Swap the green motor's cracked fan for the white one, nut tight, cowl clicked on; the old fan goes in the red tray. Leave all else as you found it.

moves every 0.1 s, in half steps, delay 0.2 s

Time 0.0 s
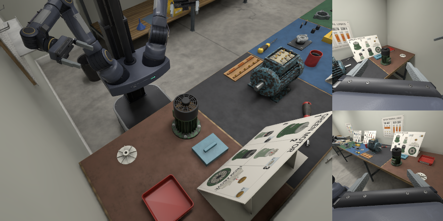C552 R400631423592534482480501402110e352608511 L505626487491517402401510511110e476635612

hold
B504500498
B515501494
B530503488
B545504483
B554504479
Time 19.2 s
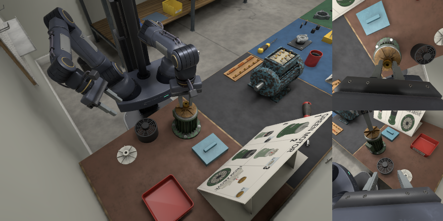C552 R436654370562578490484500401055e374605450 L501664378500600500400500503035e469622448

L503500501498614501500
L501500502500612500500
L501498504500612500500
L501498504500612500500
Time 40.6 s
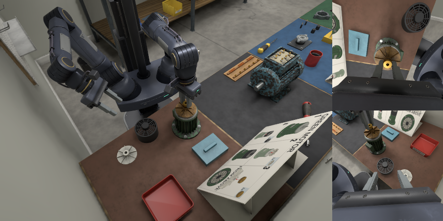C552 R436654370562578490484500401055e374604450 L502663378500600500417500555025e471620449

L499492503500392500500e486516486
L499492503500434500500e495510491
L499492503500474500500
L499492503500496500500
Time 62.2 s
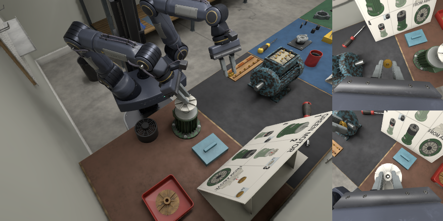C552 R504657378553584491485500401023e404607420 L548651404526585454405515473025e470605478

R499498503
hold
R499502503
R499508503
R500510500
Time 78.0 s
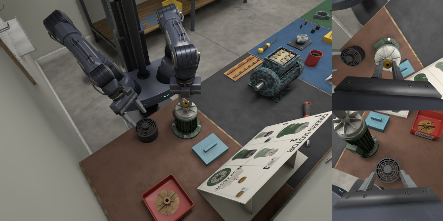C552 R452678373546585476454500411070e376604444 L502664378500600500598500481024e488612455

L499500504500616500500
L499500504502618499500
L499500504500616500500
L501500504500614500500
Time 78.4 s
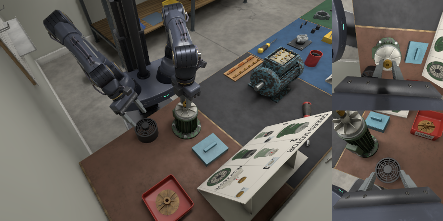C552 R452678373546585476454500411070e376604444 L502664378500600500552500414024e493611456

L501500504500616500500e519500500
L501500504500614500500
L501500504500616500500
L501500504500616500500
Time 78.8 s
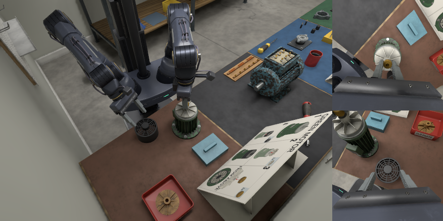C552 R452678373546585476454500411070e376604444 L502664378500600500461500408024e499611457

L501500504500616500500
L501500504500606500500
L499500504500570500500
L499500504500528500500
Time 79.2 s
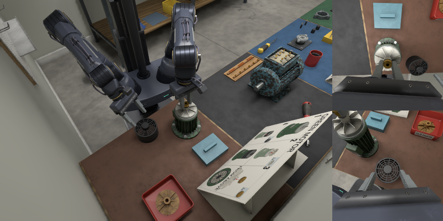C552 R452678373546585476454500411070e376604444 L502664378500600500406500465024e504612457

hold
hold
L501498502500500500500
hold
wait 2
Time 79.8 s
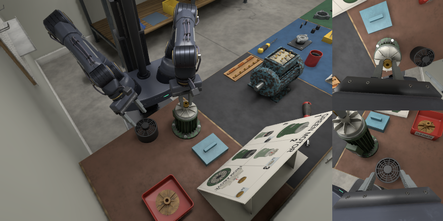C552 R452678373546585476454500411070e376604444 L502664378500600500403500477024e505612457

L501500502500492500510
L501500504500480500500
L499500504500444500500
L499500504500408500500
L499500503500390500500
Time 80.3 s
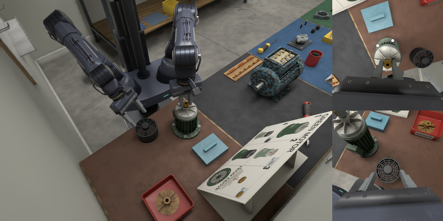C552 R452678373546585476454500411070e376604444 L502664378500600500404500471024e505612457

L501498502500388500500
L501498502500386500500
L501498502500386500500e473500495
L501498502500386500500
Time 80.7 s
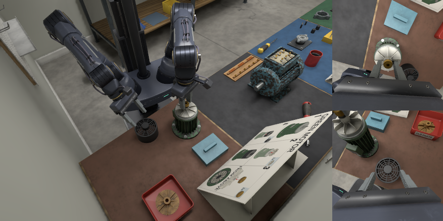C552 R452678373546585476454500411070e376604444 L502664378500600500456500410034e501611457

L499498503500386500500
L501498502500386500500
L501500502500388500500
L501500502500386500500e473502495
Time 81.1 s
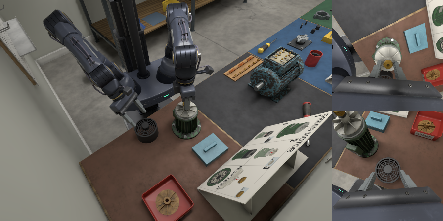C552 R452678373546585476454500411070e376604444 L502664378500600500537500407034e496611456

L499500503500386500500
L499498503500386500500
L501498504500386500500
L501498502500388500500
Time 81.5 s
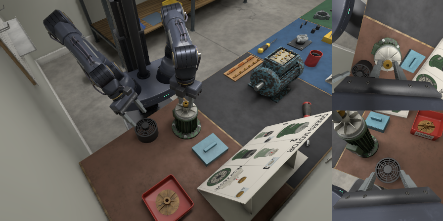C552 R452678373546585476454500411070e376604444 L501664378500600500593500464034e490611456

L501498502500386500500e471508491
L501498502500386500500
L499500503500386500500
L501500504500390500500
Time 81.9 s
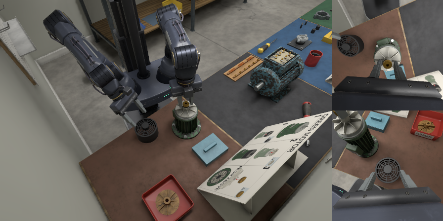C552 R452678373546585476454500411070e376604444 L502664378500600500594500534034e487612455

L501500504500388500500
L501498502500384500500e471512489
L499498503500388500500
L501500502500388500500
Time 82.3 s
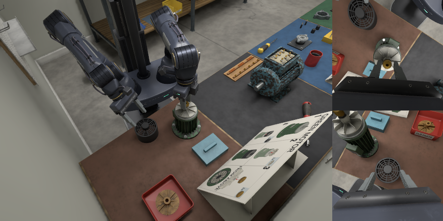C552 R452678373546585476454500411070e376604444 L502664378500600500528500596034e480614453

L501500502500388500500
L501498502500388500500
L501498502500388500500e474516488
L501498504500388500500
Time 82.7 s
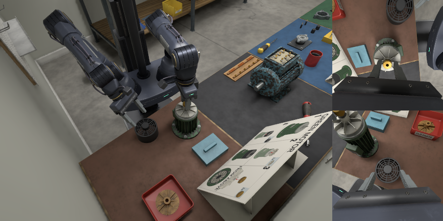C552 R452678373546585476454500411070e376604444 L501664378500600500449499586034e475617451

L499500503499386498500
L501500502499388498500
L501500502500394500483
L501498504500426500500e488516489
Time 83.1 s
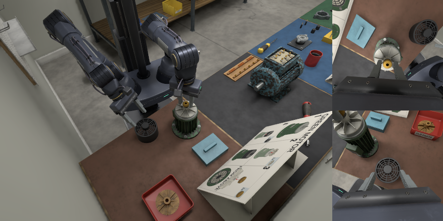C552 R452678373546585476454500411070e376604444 L501664378500600500402500522034e470620449

L501498504500470500500
L501498502500534500500
L501498502500586500500
L501498502498612501500
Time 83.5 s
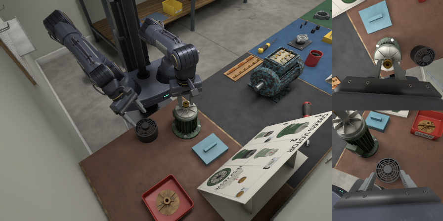C552 R452678373546585476454500411070e376604444 L502664378500600500402500482025e469622448

L501498502498618501500e519484512
L499498503500618500500
L499498503500618500490
L499498503501616502500
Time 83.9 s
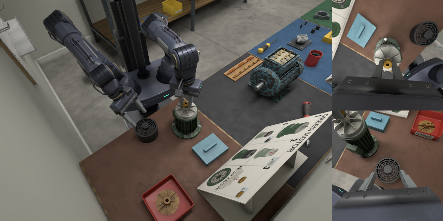C552 R452678373546585476454500411070e376604444 L502664378500600500412500547025e472619450

L499498503501616502500
L499498503501614502500e522488507
L499498503501616502500
L499498504500616500500
